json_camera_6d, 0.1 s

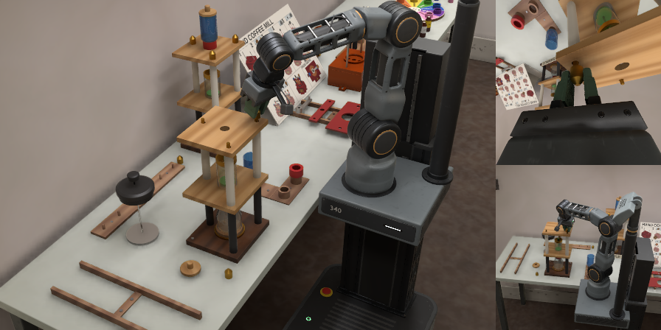R 18 -145 1596, -24 64 73, -70 41 -59, 19. Base. Camera 2006, -3 -82 -57
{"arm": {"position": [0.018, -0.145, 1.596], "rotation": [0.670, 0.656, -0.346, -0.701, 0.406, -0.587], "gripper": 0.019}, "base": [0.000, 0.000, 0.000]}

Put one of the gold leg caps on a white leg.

{"arm": {"position": [0.017, -0.137, 1.602], "rotation": [0.674, 0.650, -0.350, -0.701, 0.413, -0.582], "gripper": 0.029}, "base": [0.000, 0.000, 0.000]}
